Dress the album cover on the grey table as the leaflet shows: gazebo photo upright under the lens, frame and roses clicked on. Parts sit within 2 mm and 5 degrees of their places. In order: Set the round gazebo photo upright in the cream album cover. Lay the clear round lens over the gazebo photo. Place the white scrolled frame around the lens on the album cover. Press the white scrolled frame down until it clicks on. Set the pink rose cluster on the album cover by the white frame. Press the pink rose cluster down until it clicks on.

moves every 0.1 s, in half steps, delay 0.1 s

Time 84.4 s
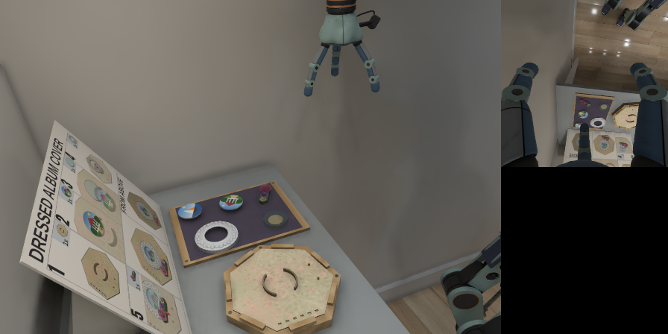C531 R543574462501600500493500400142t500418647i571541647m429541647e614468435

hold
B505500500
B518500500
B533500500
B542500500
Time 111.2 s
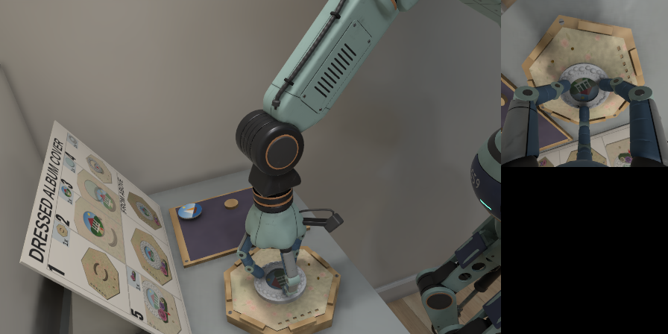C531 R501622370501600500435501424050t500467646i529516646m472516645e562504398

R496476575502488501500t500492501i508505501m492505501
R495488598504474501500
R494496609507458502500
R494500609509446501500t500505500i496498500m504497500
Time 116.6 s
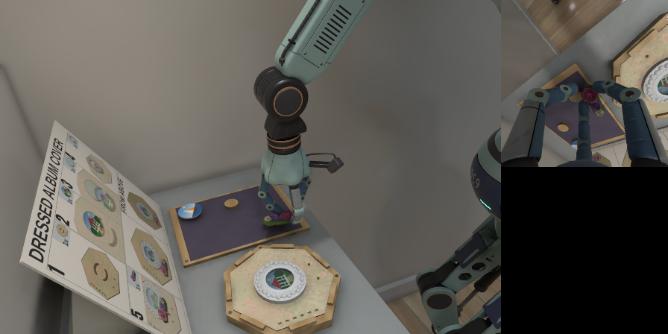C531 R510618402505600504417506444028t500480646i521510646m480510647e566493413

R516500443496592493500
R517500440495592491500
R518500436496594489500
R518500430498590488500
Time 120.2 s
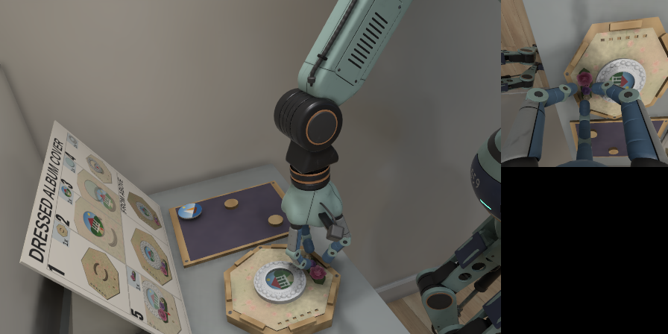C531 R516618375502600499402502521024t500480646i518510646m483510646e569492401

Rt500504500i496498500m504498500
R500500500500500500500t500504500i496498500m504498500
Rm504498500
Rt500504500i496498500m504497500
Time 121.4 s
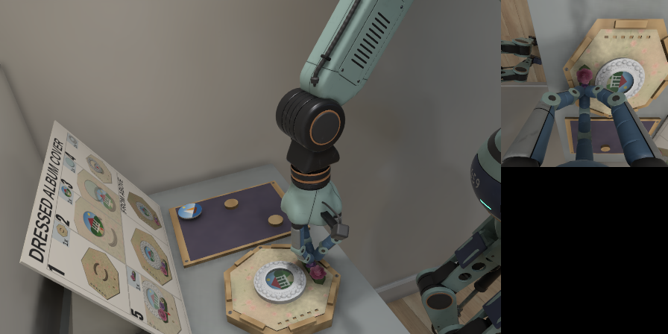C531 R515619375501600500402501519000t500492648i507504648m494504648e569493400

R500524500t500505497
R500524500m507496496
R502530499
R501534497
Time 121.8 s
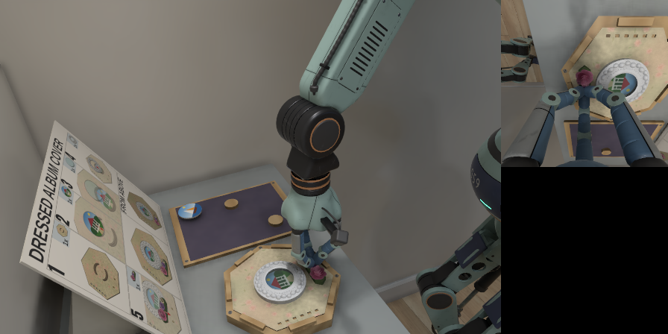C531 R515621376501600500402501519000t500492647i507503647m495502646e567495400

R501534497
R503534497t500508496i491496495m510496497
Ri490496495
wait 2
R503514497t500505497i493498496m507498498
R503494497t500493499i504504499m495505501
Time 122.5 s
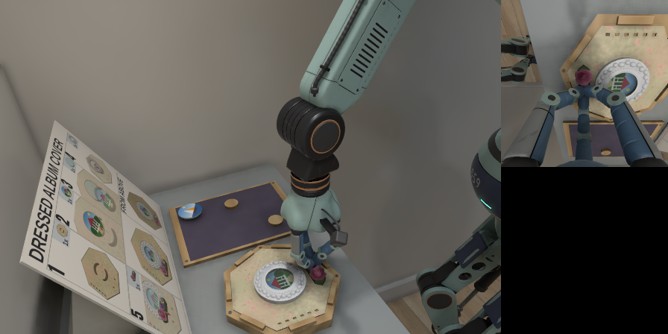C531 R515622376500600501402500519000t500492647i507503647m495502645e568495400

R504466499t500480500i517511500m481512502
R507440502t500476500i521513500m477513500
R514430506
R519436509m490506500
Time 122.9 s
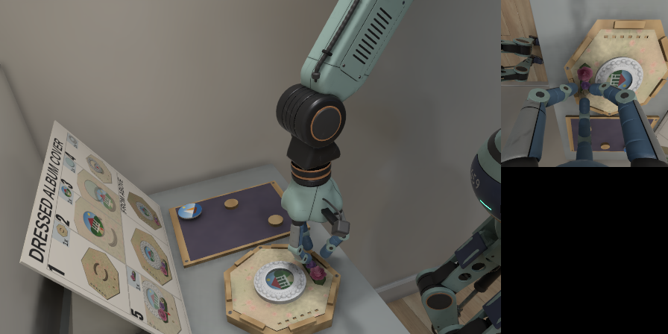C531 R516613376501600500402501519037t500472647i522513647m478512647e573488402

R519448507
R514464506
R507482504
hold
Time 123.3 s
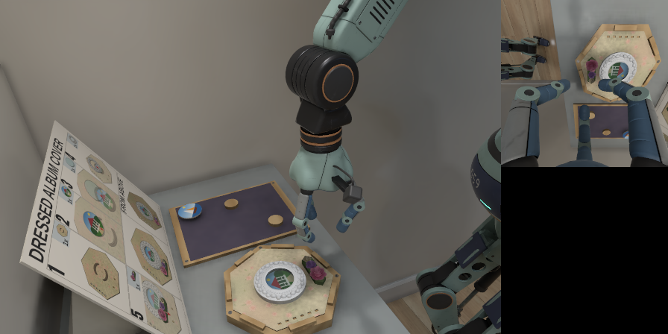C531 R520603377501600500402501519050t500467647i528516647m472516647e578482405

hold
hold
R500502500
hold
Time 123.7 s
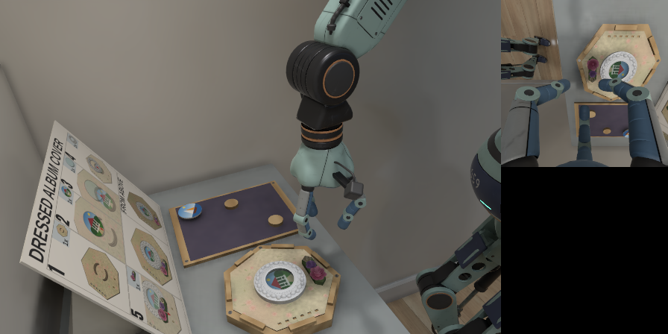C531 R520603377501600500402501519050t500467647i529516647m472516647e578482404

hold
hold
hold
hold
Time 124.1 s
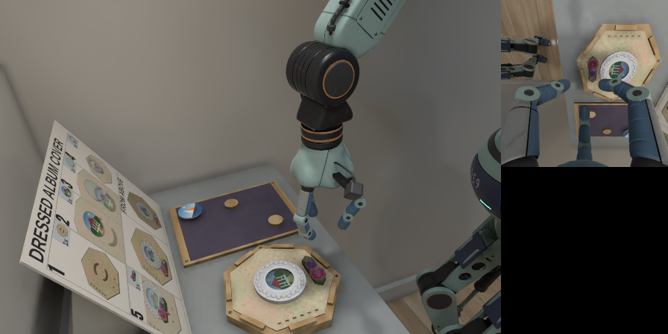C531 R520603377501600500402501519050t500467647i529516647m472516647e578482404

hold
hold
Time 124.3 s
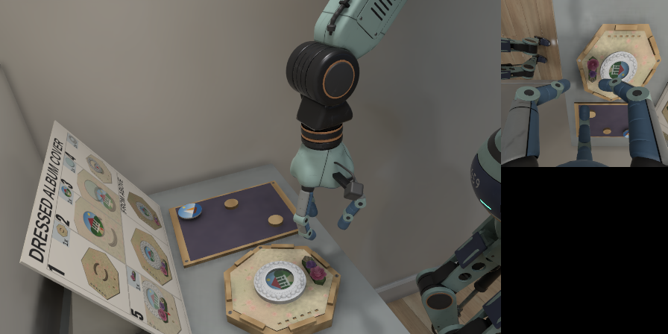C531 R520603377501600500402501519050t500467647i529516647m472516647e578482404

hold
hold
hold
hold
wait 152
done
